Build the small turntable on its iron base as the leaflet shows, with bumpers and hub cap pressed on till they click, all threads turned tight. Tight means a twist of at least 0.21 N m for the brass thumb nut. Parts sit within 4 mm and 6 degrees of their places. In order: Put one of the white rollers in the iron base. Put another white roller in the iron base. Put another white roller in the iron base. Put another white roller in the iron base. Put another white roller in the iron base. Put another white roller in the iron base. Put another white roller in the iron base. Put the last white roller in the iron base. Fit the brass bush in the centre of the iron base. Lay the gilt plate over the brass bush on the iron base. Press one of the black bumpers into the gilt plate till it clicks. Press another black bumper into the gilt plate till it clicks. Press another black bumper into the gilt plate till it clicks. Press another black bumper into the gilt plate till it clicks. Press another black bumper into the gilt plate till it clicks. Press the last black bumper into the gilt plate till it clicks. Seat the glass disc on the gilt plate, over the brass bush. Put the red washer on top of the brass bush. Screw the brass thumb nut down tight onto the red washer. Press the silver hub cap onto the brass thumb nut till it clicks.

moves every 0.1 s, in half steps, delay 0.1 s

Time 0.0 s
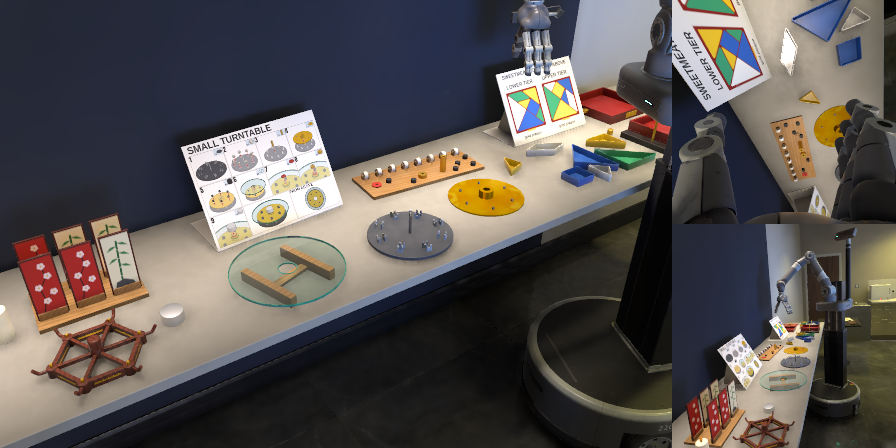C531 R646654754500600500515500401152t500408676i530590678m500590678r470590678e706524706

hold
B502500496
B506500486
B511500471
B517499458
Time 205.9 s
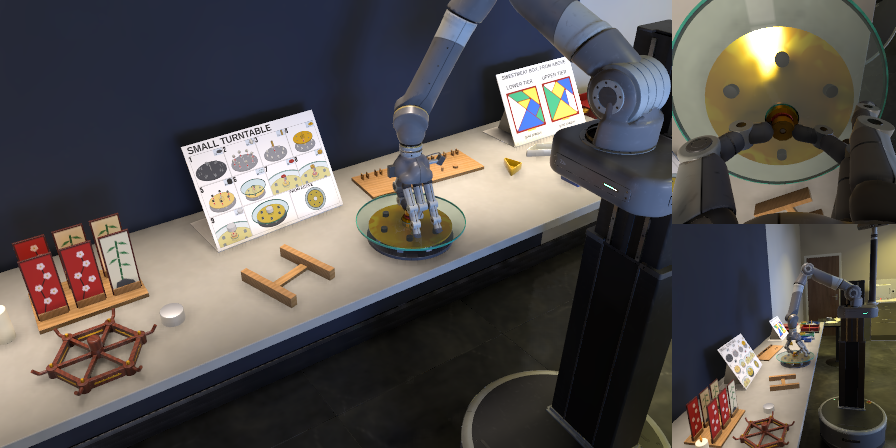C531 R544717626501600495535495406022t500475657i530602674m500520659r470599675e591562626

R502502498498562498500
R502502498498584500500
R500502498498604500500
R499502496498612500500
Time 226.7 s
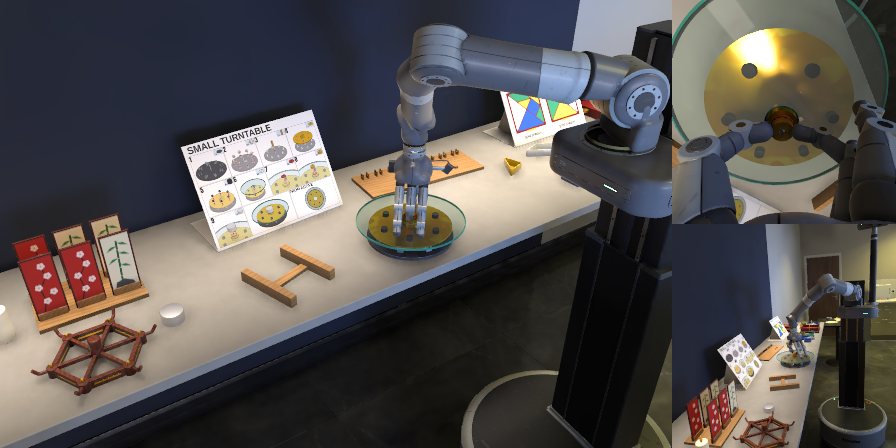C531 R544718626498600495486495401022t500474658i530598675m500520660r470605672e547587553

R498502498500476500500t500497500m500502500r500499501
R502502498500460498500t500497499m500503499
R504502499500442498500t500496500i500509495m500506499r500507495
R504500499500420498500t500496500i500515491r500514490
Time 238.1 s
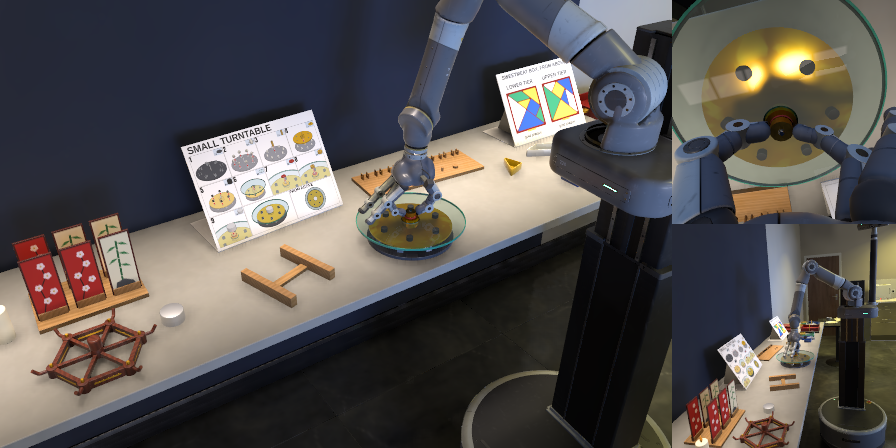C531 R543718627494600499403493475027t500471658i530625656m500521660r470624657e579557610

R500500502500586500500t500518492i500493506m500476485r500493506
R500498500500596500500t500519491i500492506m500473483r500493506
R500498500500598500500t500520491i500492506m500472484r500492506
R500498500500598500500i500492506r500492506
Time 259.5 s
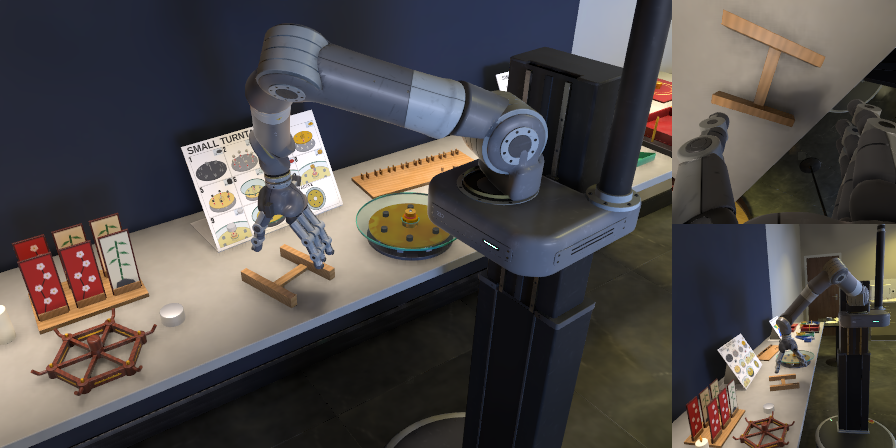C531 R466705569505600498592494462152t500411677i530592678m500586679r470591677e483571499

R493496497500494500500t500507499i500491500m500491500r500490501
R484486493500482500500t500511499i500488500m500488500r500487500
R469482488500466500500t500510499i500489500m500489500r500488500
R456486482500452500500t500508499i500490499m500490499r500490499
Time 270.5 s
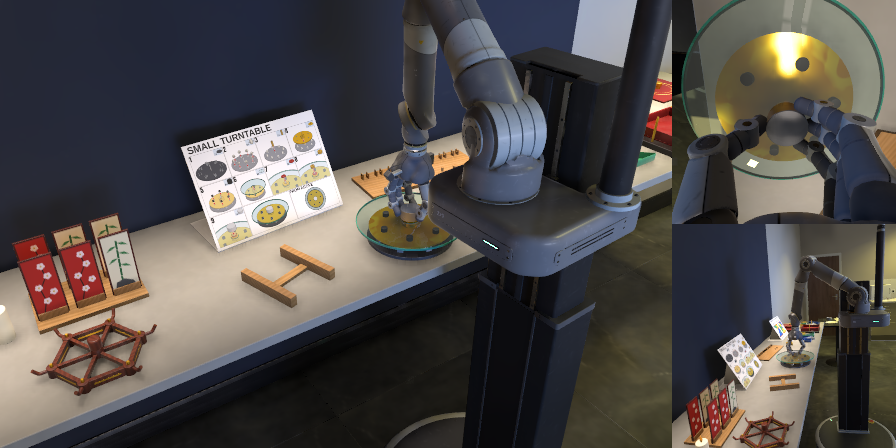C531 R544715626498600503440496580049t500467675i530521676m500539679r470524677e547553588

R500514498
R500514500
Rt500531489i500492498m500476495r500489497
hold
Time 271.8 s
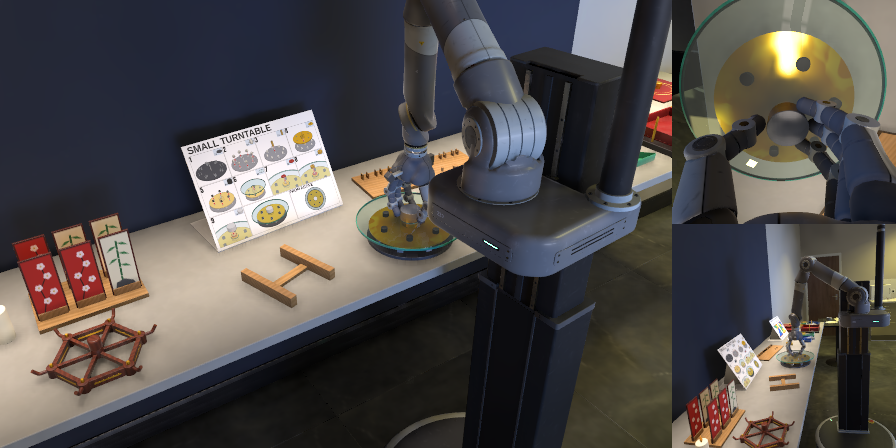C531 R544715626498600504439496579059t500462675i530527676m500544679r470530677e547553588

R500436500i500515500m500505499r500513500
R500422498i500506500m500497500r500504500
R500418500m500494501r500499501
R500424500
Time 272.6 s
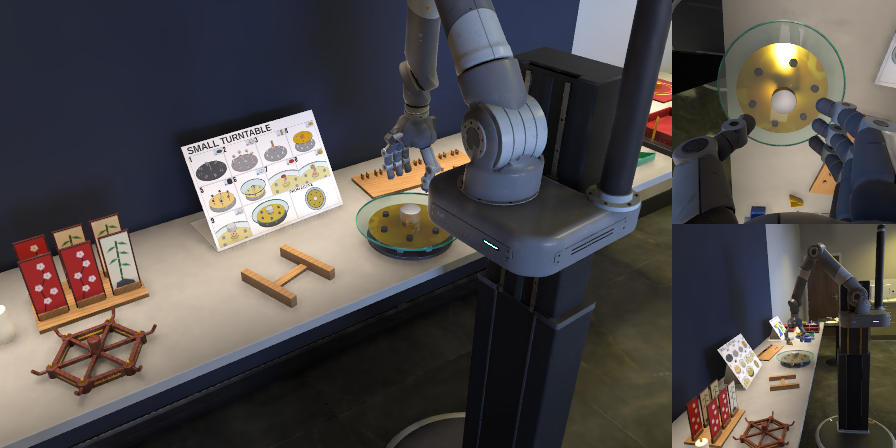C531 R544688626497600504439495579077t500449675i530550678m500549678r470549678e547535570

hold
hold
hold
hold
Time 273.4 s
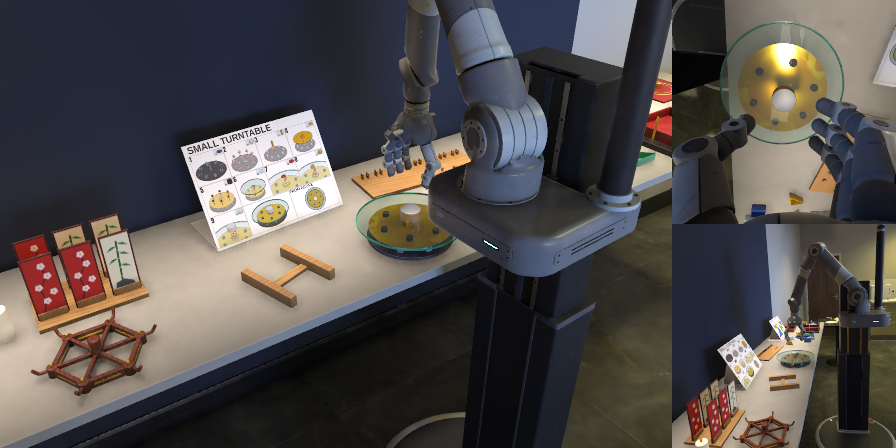C531 R544687626498600504439496579077t500449675i530550678m500549678r470549678e547534570

hold
hold
hold
hold
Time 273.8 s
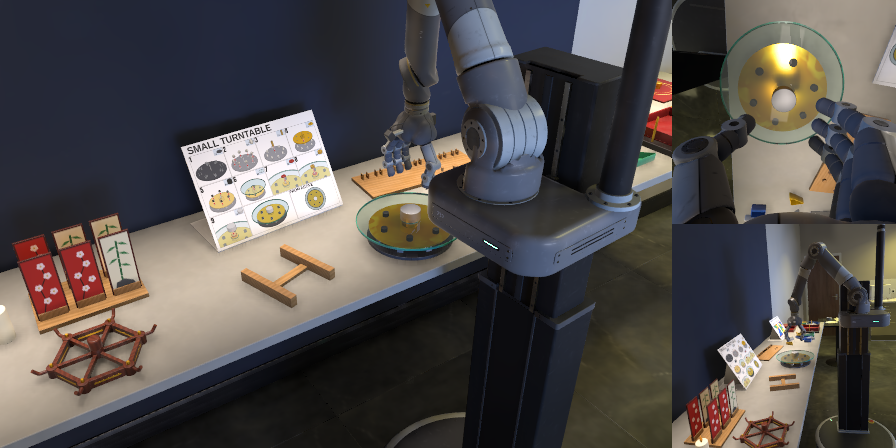C531 R544687626498600504439496579077t500449675i530550678m500549678r470549678e547534570

done
